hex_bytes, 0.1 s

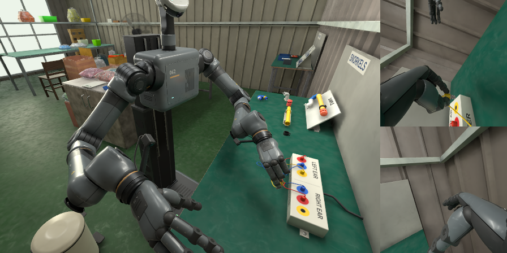R 21 317 180, 85 52 -3, 16 -32 -93, 96, tips 17 -13 122, 29 106 123, 6 107 125, -18 107 121. L 284 441 393, 46 77 -45, 25 37 89, 0, tips 16 -34 123, 24 -56 125, 6 -45 64, -14 -43 56. Base. Camera 559, 0 51 86, 100 0 0

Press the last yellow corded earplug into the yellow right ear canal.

8008008008008008000008008008008008008008008008008008008007857CB88F804759810FFF800800800800800800800800800800800800800800800
